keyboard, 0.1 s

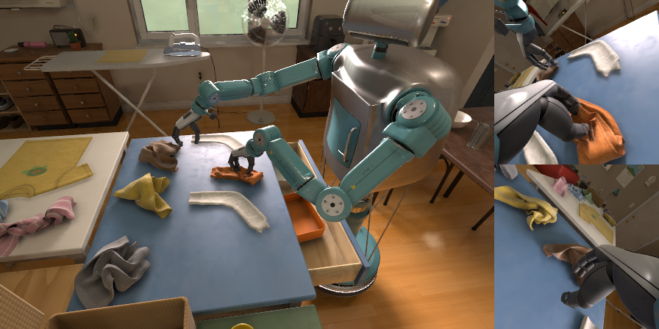R -235 598 882, 0 100 0, -98 0 -21, 45, tips 15 17 124, 21 77 125, 4 77 125. L -13 642 758, 0 100 0, 84 0 -55, 28, tips 15 -24 124, 21 -67 125, 4 -67 125. Base. Camera 785, 0 63 78, 100 -1 0

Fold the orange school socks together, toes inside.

R> x1 L> w1 z3
